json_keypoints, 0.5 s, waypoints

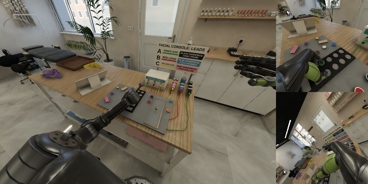R 429 -95 462, -2 99 -10, 99 3 10, 96, tips 15 -12 123, 21 106 124, 4 106 125, -13 107 122, -28 104 102. L 537 340 47, 49 -9 -87, -19 -98 0, 19, tips 15 -23 124, 15 -70 125, 6 -44 74, -10 -40 66, -21 -38 59. Base. Camera 96 43 570, 66 38 -65, 50 -87 0
{"right": {"points": [432.4, -214.3, 473.8, 371.8, -97.0, 455.6, 487.1, -93.0, 467.6], "thumb": [15.0, -12.0, 123.1], "index": [21.1, 105.6, 124.2], "middle": [3.9, 106.2, 125.3], "ring": [-12.5, 106.7, 121.6], "little": [-28.1, 104.4, 102.2]}, "left": {"points": [478.6, 350.9, 151.4, 533.3, 320.9, 47.1, 540.8, 358.7, 47.3], "thumb": [14.9, -23.3, 124.0], "index": [15.0, -70.1, 125.0], "middle": [5.9, -43.6, 73.5], "ring": [-9.7, -39.9, 65.7], "little": [-21.3, -38.4, 59.0]}, "base": [0.0, 0.0, 0.000]}

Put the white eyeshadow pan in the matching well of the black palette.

{"right": {"points": [432.6, -214.1, 473.6, 372.0, -96.8, 455.4, 487.3, -92.8, 467.5]}, "left": {"points": [482.9, 375.6, 162.7, 537.5, 345.3, 58.3, 545.0, 383.5, 58.5], "thumb": [15.1, -23.2, 124.0], "index": [14.7, -69.8, 125.0], "middle": [5.7, -44.1, 73.6], "ring": [-9.8, -40.1, 65.4], "little": [-21.0, -38.4, 59.2]}, "base": [-0.1, -0.1, 0.000]}
